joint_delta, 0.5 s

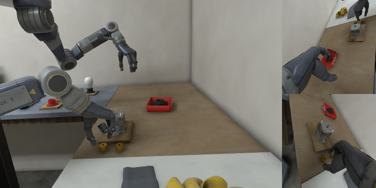R joints 25 26 -75 95 31 -65 -8, 396 65 47, 0 0 -100, 49 87 0, 25, tips 15 19 124, 15 74 125, 6 44 74, -10 40 66, -22 39 60. L joints 106 56 -60 92 85 -95 -52, 322 500 206, 0 0 -100, -88 48 0, 74, tips 15 -2 124, 24 -92 126, 6 -91 126, -10 -40 66, -21 -39 59. Torso joints 628. Base. Camera 692 -389 326, -31 91 -26, 95 30 -6

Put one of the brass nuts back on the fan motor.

R505482492476487527489491t500505500i500496500m500500500r500500500l501500500 L500500500500500500500499t500500500i500500500m500499500r500500500l500500500 B500500500
